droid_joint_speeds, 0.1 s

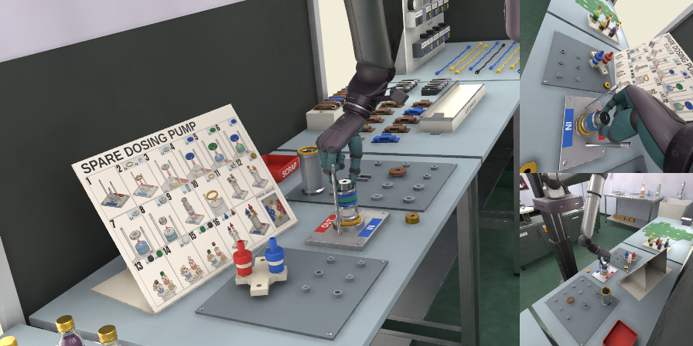R joints -12 85 -31 94 -65 -63 22, 487 3 911, 1 0 -100, 51 86 1, 11, tips 14 28 124, 16 65 125, 7 43 70, -10 40 62, -21 39 56. Torso joints 972. Base. Camera -13 1119 1369, 50 -80 -32, -86 -49 -13

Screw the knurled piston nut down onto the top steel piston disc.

[-0.38, -0.11, 0.35, 0.51, 2.05, 0.51, -0.32, 1.00, 0.000, 0.000, 0.000, 0.000, 0.000, 0.000, 0.000, 0.000, -0.015, 0.001, -0.001, -0.015, -0.006, 0.000, -0.016, 0.000, 0.000, 0.000, 0.00]
